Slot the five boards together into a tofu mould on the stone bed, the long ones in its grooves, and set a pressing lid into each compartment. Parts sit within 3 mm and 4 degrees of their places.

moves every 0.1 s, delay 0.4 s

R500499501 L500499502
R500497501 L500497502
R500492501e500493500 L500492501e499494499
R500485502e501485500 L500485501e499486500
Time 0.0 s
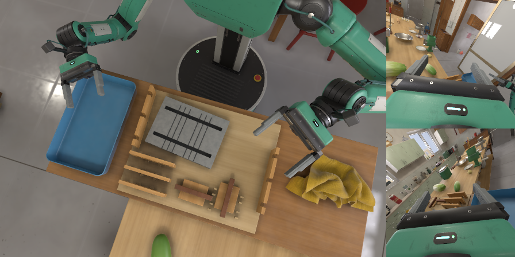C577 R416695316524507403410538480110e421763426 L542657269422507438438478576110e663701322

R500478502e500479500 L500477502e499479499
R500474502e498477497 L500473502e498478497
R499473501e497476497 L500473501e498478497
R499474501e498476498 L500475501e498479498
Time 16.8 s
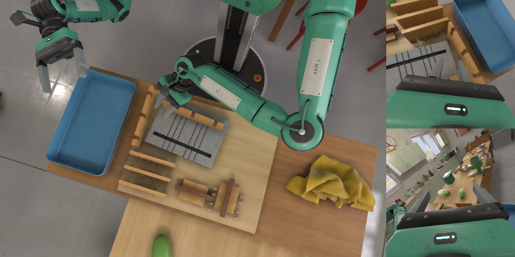C577 R416662316524507403410538480110e421730426 L467733317452574454432502573037e567677290

L485502502500481501500
L483503502500483501500
L484504502500487500500
L487505502500492500500
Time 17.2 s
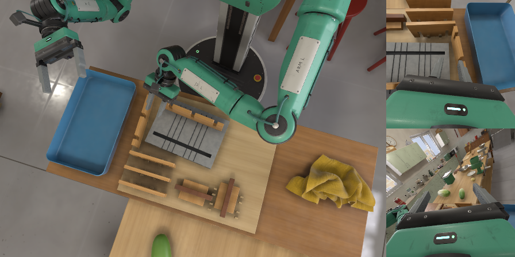C577 R416662316524507403410538480110e421730426 L461734318467574441414501551037e553683296

L492504501
L497502500
L499501500
hold
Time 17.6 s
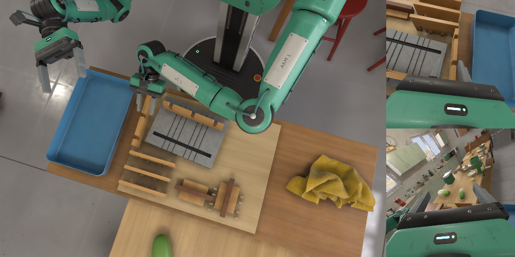C577 R415662316524507403410538480110e421730426 L453736318482574435404501528037e541687304

hold
hold
L500505495
L499513490499499501500
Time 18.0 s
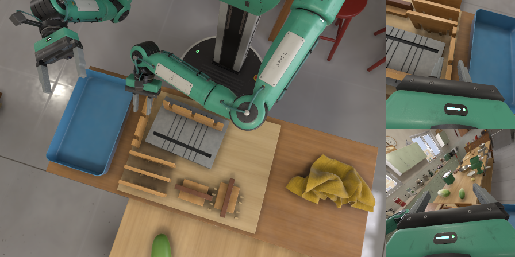C577 R416662316524507403410538480110e421730426 L451738318483574434403501525037e538688306

L499519491
L500521496
L500516500
L501510501
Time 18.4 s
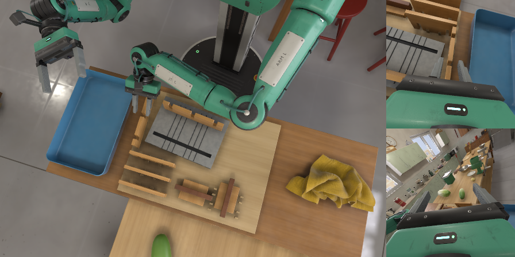C577 R416662316524507403410538480110e421730426 L450739317483574434403501525037e538688306

L501505501
hold
hold
hold
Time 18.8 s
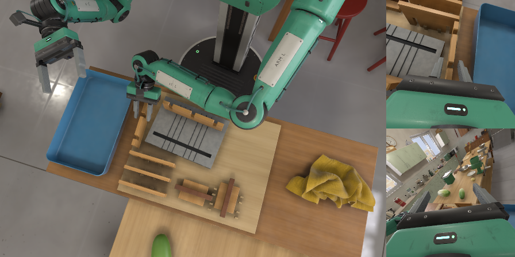C577 R416662316524507403410538480110e421730426 L449747315483573434403500525037e539691307

hold
hold
hold
L502499499
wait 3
L501498501500500500463
hold
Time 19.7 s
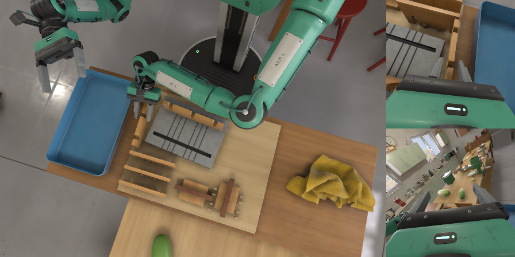C577 R416662316524507403410538480110e421730426 L450748315483573434403500525037e539692308

hold
hold
hold
hold
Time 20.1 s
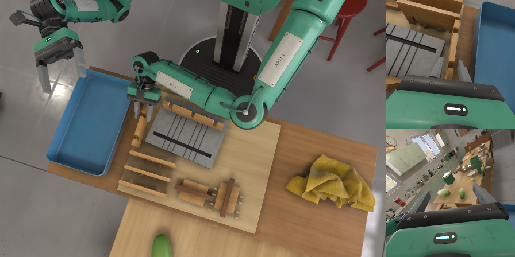C577 R416662316524507403410538480110e421730426 L450748315483573434403500525025e539692308

Le496490496
Le489474492
L501500501e485461490
Le481456493
Le480455496
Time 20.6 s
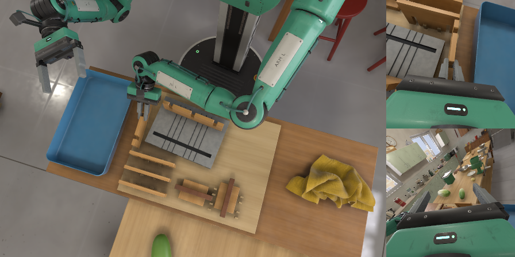C577 R416662316524507403410538480110e421730426 L450748315483573434403500525012e539692308

L502500501e479455500
Le473445504
L502500500e471447510
Le476458513
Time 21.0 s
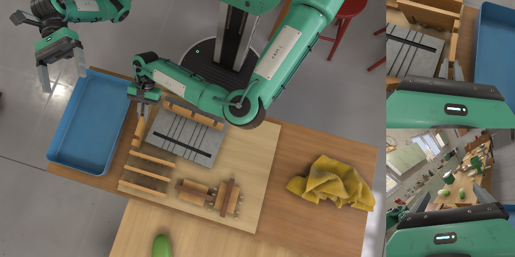C577 R416662316524507403410538480110e421730425 L449748315483573434403500525012e533678304

L502501501e477459516
Re500499499 Le475460522
L502497500e481466519
Re499500500 L502487500e495481505
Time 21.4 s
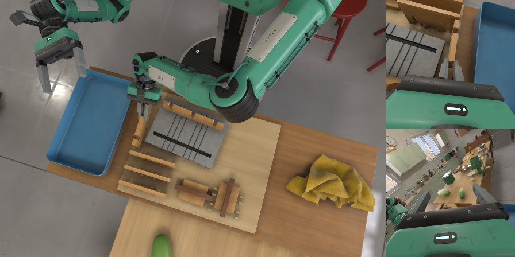C577 R415662317524507403410538480110e421731425 L449748315483573434403500525012e524659306

L501472500500502500500e513491488
L500456499500505500500e520481483
L499449497500509500500
L495448494500515500500
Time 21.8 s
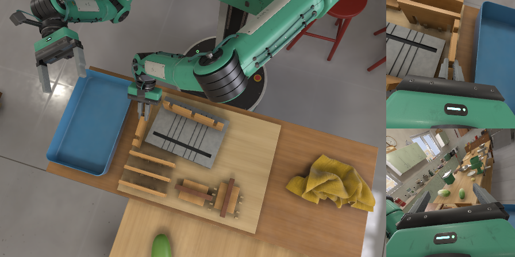C577 R415663317524507403410538480110e421731425 L450747315483573434403500525012e514643314

L492454492500519499500
L491462488500520499500
L490468483500520500500
L487475477500520500500
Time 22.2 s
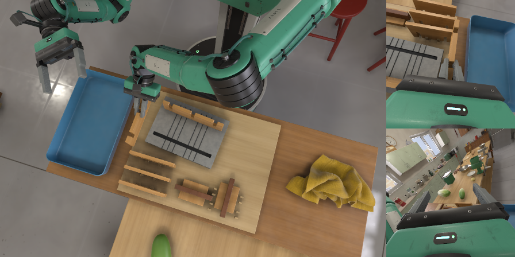C577 R416662316524507403410538480110e421730425 L449729314477573436406500534012e521634309

L485483473500520500500e521489490
L484493470500520500500e518496490
L484500469500520500500e516503490
L488505469501520500500e514508490
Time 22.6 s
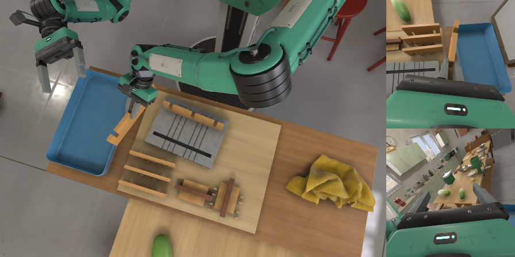C577 R415662316524507403410538480110e421730426 L444715308461574445420501559012e531621304

L495508470501520500500e515507490
L507510472500521500500e517504490
L519511479500520500500e521498491
L529509487500520500500
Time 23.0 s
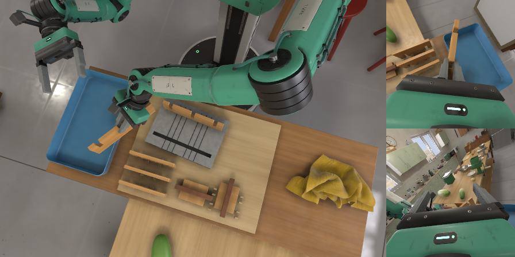C577 R416663316524507403410538480110e421730426 L437713296447574459440502580012e539618300

L535508496500520500500
L538508502500520500500
L535506506501518499500
L526504506501513499500
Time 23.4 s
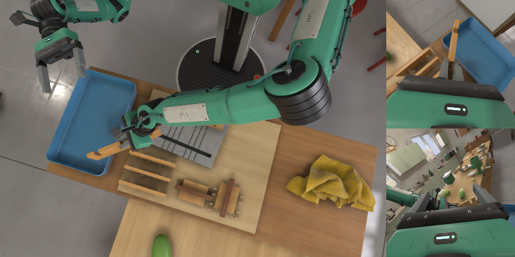C577 R416662316524507403410538480110e421730426 L441717285438575476466502594012e547619295

L517502505500509499500
L515502505500508500500
L514501505500508500500
L516501505500508500500e509501497
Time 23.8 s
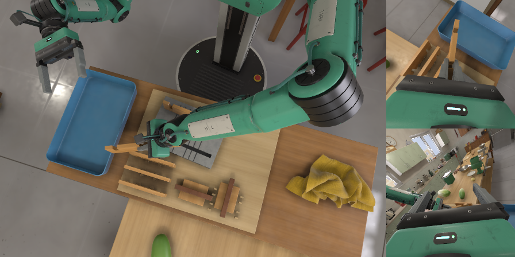C577 R416662316524507403410538480110e421730426 L455720285434575494493501600012e556614294

L523503507500512500500e519506492
L534505509500517500500e530510488
L542510511500519499500e534512488
L545516512500519499500e534518488
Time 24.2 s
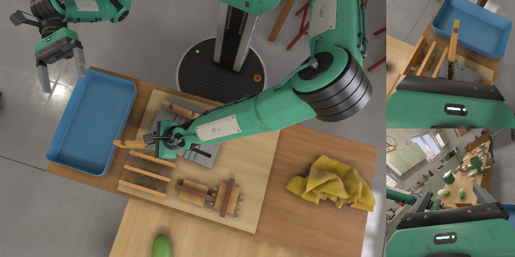C577 R416662316524507403410538480110e421730426 L460721287434576502504501600012e557610295

L538524511501515500500e529525488
L528529507500509500500e519530489
L514526504500504500500e508525492
L506519502
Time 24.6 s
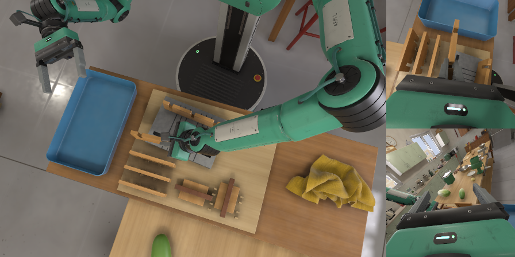C577 R416662316524507403410538480110e421730426 L474725291437576517527501596012e569613291

L501509501
L500503501
L500499500
hold
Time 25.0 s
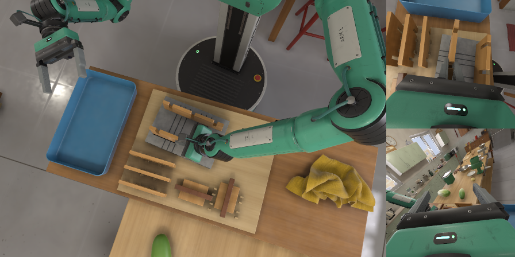C577 R416662316524507403410538480110e421730426 L484736293440576525538500592012e578623286

L501499501
hold
L501499501
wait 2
L500500501
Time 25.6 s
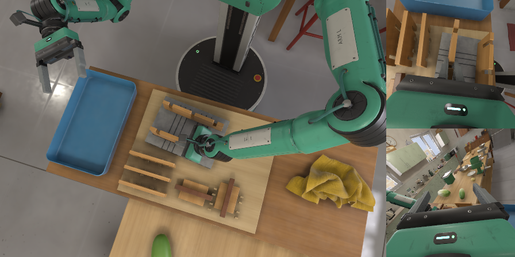C577 R416662316524507403410538480110e421730426 L484738293440576525538500592012e578625286

L499501501
L499503501
L500504501
L501505501
L501505501
L499504502
L497502502
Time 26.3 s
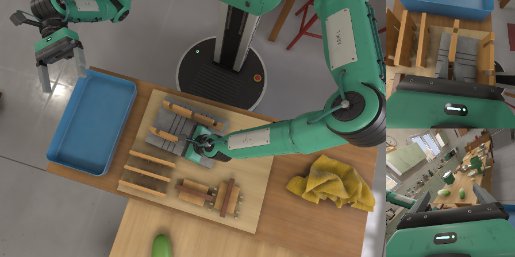C577 R416662316524507403410538480110e421730426 L484739293440576525538500592012e577626285

L498501502500501501500
L500501501500501502500
L502502501500500503500
L502503500501500503500
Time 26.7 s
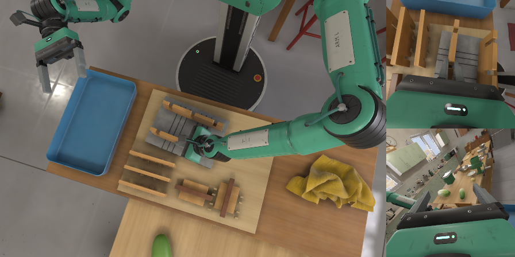C577 R416662316524507403410538480110e421730426 L483742293440576525538500592012e577629285

L502504500
L502504500
hold
hold
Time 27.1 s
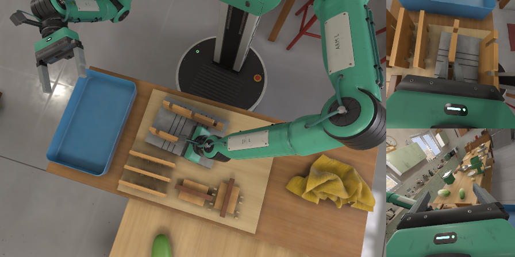C577 R416662316524507403410538480110e421730426 L483742294439575525539501592012e578631284

L501501501500500500522
hold
hold
hold
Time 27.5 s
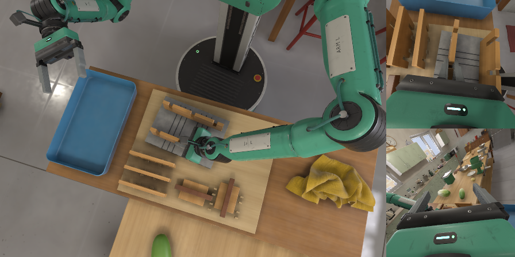C577 R416662316524507403410538480110e421730426 L483744293438574526539501592012e580634284

hold
hold
L501499500
hold
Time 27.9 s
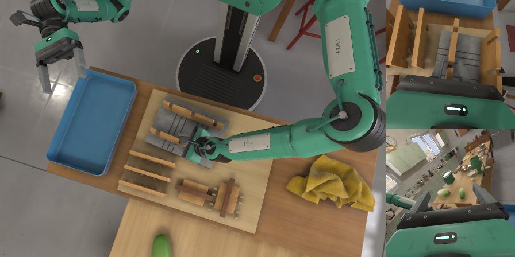C577 R416662316524507403410538480110e421730426 L483744293438574526539501592034e580634284

hold
L503490500
L505481498
L502470494500499501500
L494467490500498501500
L477475483500497501500
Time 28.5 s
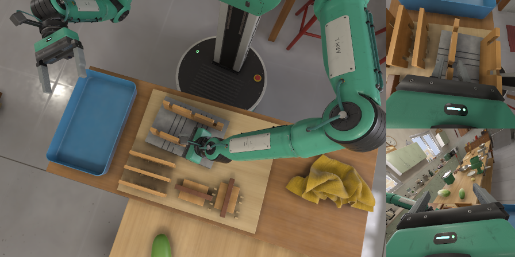C577 R416662316524507403410538480110e421730426 L483744293438574526539501592034e580634284

L462490480500496500500
L454502479501496501500e458510503
L454507480500495501500e459517503
L462511484500496501500e465521503
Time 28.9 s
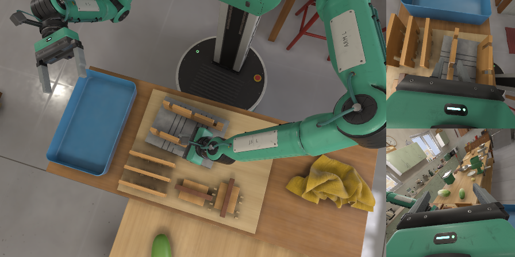C577 R416662316524507403410538480110e421730426 L483734291436573525537501593034e582626285

L471512489500497501500e474523502
L482513495500498501500e482519502
L491511498
L497506500
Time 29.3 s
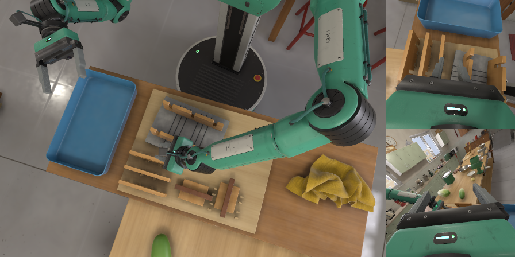C577 R415663316524507403410538480110e421730426 L466733282435573522532501595034e567628287

L500502500
hold
hold
L501499501
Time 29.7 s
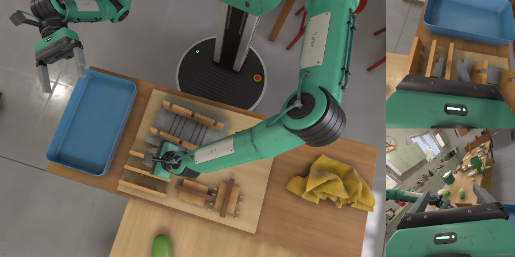C577 R416662316524507403410538480110e421730426 L456738279434572520530501596034e559635288

hold
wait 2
L497506502
L494514503
L494520503
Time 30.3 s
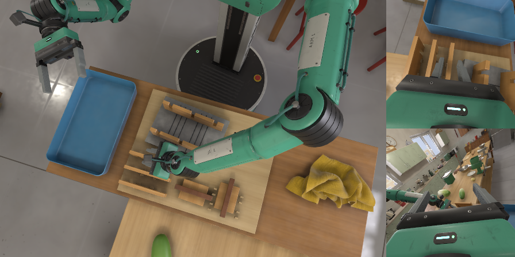C577 R416662316524507403410538480110e421730426 L456739279433572520529501596034e558636288

L497521502
L500516501
L502510501
L502504500
hold
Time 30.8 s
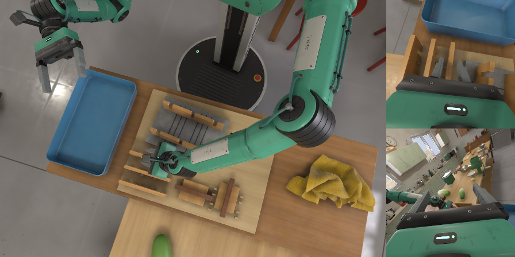C577 R416662316524507403410538480110e421730426 L454744279434572520529501596034e556641288

hold
L501500501
hold
L501499501
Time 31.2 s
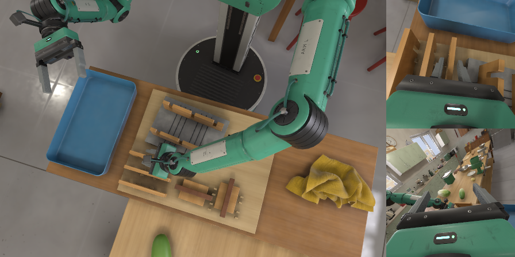C577 R416662316524507403410538480110e421730426 L454750280434572520529501596034e556646288

hold
hold
L501499501500499500466
hold
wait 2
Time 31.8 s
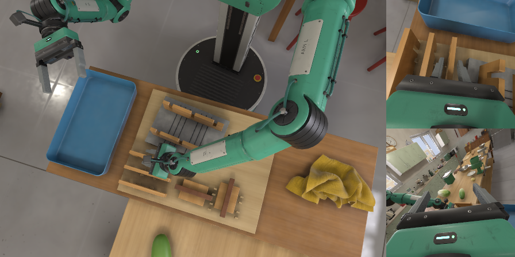C577 R416662316524507403410538480110e421730426 L454750279434572520529501596034e555646288

L501497500
L501489500
L501479500
L502468500500494500500
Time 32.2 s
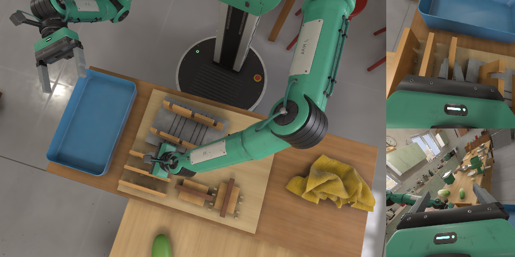C577 R416662316524507403410538480110e421730426 L454750280433572519529501596011e555646288

L502463501500488500500
L502466501500484500500
L502473501500482500500
L502477501500481500500
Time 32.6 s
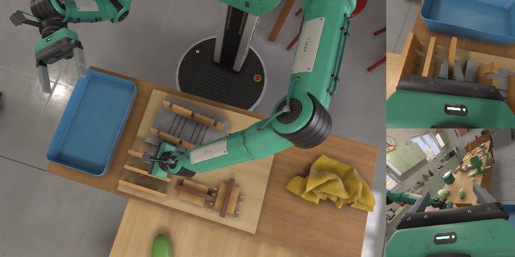C577 R416662316524507403410538480110e421730426 L454744279433572519528501596011e556642288

L503478502500481500500
L504478503500480500500
L505480506500480500500e496479507
L506481508500481500500e495482507
